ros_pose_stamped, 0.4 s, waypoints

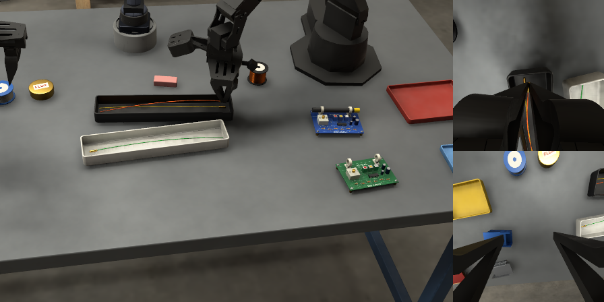R 358 -230 1004, 0 -2 -100, -5 100 -2, 66. L 253 190 887, 0 -2 -100, 99 -14 0, 3. Camera 1211 85 1657, -72 9 -69, 6 100 7
right_pose: {position: {x: 0.3577, y: -0.2303, z: 1.0038}, orientation: {x: 0.027, y: -1.000, z: 0.010, w: 0.002}}
right_gripper: {position: 0.0660}
left_pose: {position: {x: 0.2531, y: 0.1896, z: 0.8865}, orientation: {x: 0.756, y: 0.654, z: -0.008, w: 0.006}}
left_gripper: {position: 0.0027}

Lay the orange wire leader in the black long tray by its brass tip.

right_pose: {position: {x: 0.3577, y: -0.2303, z: 1.0038}, orientation: {x: 0.028, y: -1.000, z: 0.010, w: 0.002}}
left_pose: {position: {x: 0.2536, y: 0.1885, z: 0.8685}, orientation: {x: 0.757, y: 0.653, z: -0.006, w: 0.006}}
left_gripper: {position: 0.0000}
